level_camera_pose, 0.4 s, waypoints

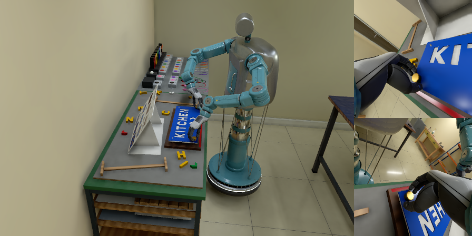R 162 921 1748, 1 100 -2, 55 -3 -84, 36, tips 15 21 124, 24 72 126, 6 72 125. L 124 921 1360, -2 100 -3, 68 4 73, 35, tips 15 -22 125, 24 -72 125, 6 -72 125. Base. Camera 1820, 1 50 86, 100 -2 0
R541730687501600498555497416036t500500500i500500500m500500500 L531730590498600497568504573035t500500500i500500500m500500500 B500500500

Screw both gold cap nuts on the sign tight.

R541730687503600499597497474036m500501500 L531730590498600497560504580036
